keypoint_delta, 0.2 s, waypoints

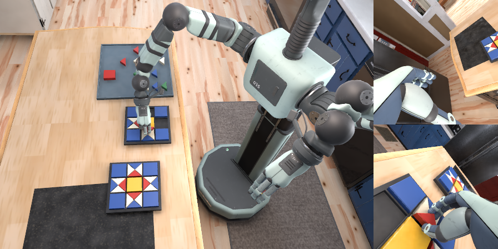R -90 978 639, 1 100 -3, 13 -3 -99, 18, tips 13 25 104, 20 55 106, 5 55 105, -8 36 47. L 244 606 257, 0 100 -1, 82 0 57, 81, tips 13 10 103, 18 -89 104, 3 -89 105, -11 -90 102. Base. Camera 1021, 7 82 56, 100 -8 0

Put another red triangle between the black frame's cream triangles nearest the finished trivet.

R500502498503499486499500515t500508498i499496499m500497499r500500500 L500500500501500499501500499 B500500500
